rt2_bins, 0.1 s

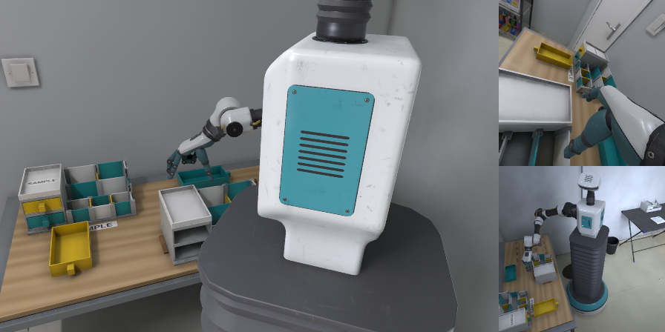R 393 -387 170, 1 5 -100, 97 25 3, 96, tips 15 -12 123, 24 106 124, 6 107 125, -10 40 66, -22 39 60. Base. Camera -46 496 692, 25 -86 -44, -95 -30 3

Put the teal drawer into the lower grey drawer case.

0 131 115 125 128 128 113 0 128 128 128 128 128 128 128 128 128 128 128 128 128 128 128 128 128 128
